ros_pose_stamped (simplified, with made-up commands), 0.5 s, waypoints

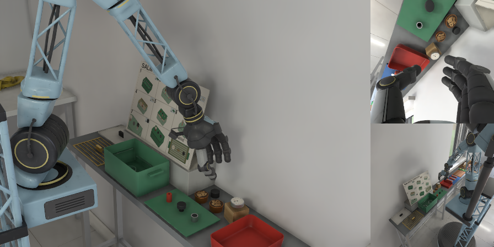R 544 -172 226, 37 -12 -92, 74 64 22, 53, tips 0 -39 176, 30 37 178, 0 37 178, -30 37 178. Camera -201 -1145 929, 49 76 -42, 85 -53 3
pose: {position: {x: 0.5437, y: -0.1715, z: 0.2262}, orientation: {x: 0.426, y: 0.882, z: 0.027, w: 0.199}}
gripper: {position: 0.0528}
thumb: {thumb_x: 0.0000, thumb_y: -0.0391, thumb_z: 0.1755}
index: {index_x: 0.0303, index_y: 0.0370, index_z: 0.1781}
middle: {middle_x: 0.0000, middle_y: 0.0370, middle_z: 0.1781}
ring: {ring_x: -0.0303, ring_y: 0.0370, ring_z: 0.1781}

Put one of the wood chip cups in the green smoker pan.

pose: {position: {x: 0.5527, y: -0.1417, z: 0.1809}, orientation: {x: 0.134, y: 0.970, z: -0.031, w: 0.200}}
gripper: {position: 0.0525}
thumb: {thumb_x: 0.0000, thumb_y: -0.0383, thumb_z: 0.1754}
index: {index_x: 0.0303, index_y: 0.0365, index_z: 0.1781}
middle: {middle_x: 0.0000, middle_y: 0.0365, middle_z: 0.1781}
ring: {ring_x: -0.0303, ring_y: 0.0365, ring_z: 0.1781}
